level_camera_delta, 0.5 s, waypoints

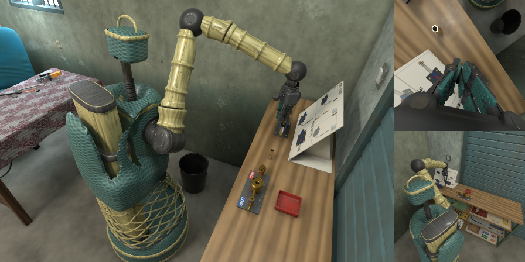R 411 679 945, 0 100 1, -14 -1 99, 8. Base. Camera 856, 0 63 78, 100 0 0

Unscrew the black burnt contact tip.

R507500490500401499492 B500500500
